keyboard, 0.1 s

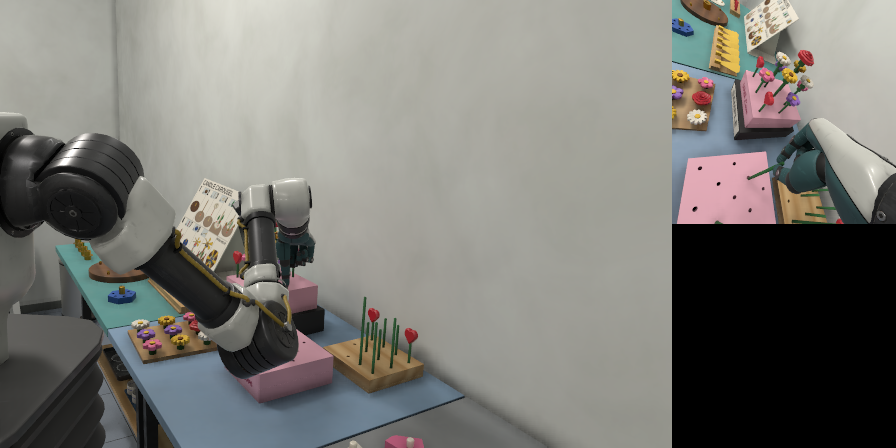R -85 386 1151, 0 100 0, 3 0 100, 0, tips 16 37 124, 16 54 125, 7 44 68, -10 42 60, -21 41 55. Base. Camera 587, 1 22 98, 100 -5 0

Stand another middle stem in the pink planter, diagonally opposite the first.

> f2 w1
